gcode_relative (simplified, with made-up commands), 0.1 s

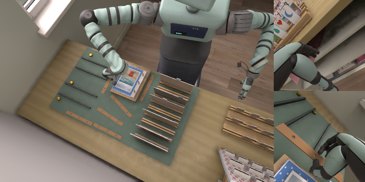R 438 -389 838, 7 2 -100, -19 -98 -3, 8, tips 14 24 91, 15 52 92, 5 38 54. L 287 383 720, -1 0 -100, -100 0 1, 81, tips 13 10 103, 18 -89 104, 3 -90 105. Base. Camera 839 -5 1832, -34 -19 -92, -26 96 -10

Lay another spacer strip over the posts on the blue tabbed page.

T1 G91 G1 X-4.6 Y23.4 Z4.3 A0.2 B-0.4 C0.0 S0.0
